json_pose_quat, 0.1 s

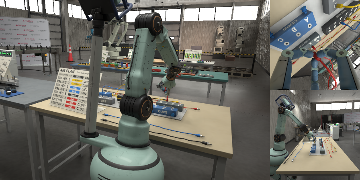R 455 0 167, 54 33 -77, 67 39 63, 12, tips 0 -13 131, 12 7 132, -14 6 132. Base. Camera -809 -337 510, 88 40 -25, 42 -91 3
{"arm": {"position": [0.455, 0.000, 0.167], "rotation": [0.162, 0.466, 0.818, 0.295], "gripper": 0.012, "thumb": [0.000, -0.013, 0.131], "index": [0.012, 0.007, 0.132], "middle": [-0.014, 0.006, 0.132]}, "base": [0.000, 0.000, 0.000]}

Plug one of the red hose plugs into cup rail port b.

{"arm": {"position": [0.455, -0.001, 0.125], "rotation": [0.173, 0.468, 0.812, 0.303], "gripper": 0.000, "thumb": [0.000, -0.014, 0.132], "index": [0.003, 0.005, 0.127], "middle": [-0.004, 0.005, 0.126]}}
